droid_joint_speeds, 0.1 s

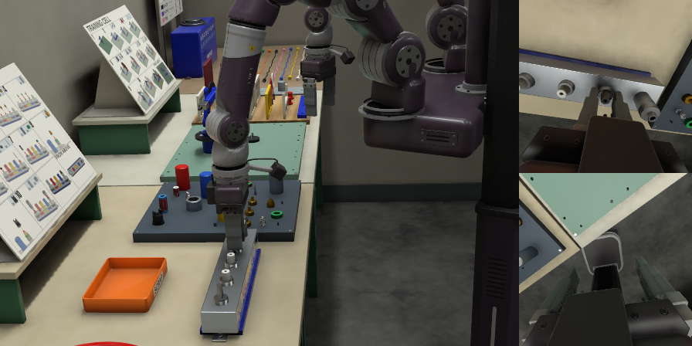R joints -20 13 25 116 0 26 20, 352 -80 155, 0 0 -100, 0 -100 0, 94. L joints 57 34 29 101 1 17 -34, 258 487 51, 0 0 -100, 41 -91 1, 25. Torso joints 800. Base. Camera -443 1526 648, 49 -80 -35, -86 -50 -6

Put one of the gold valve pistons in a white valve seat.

[0.00, 0.00, 0.00, 0.01, 0.00, 0.00, 0.00, 0.00, -0.01, -0.26, -0.06, 0.16, -0.01, 0.16, 0.02, 0.74, 0.000, 0.000, 0.000, 0.00]
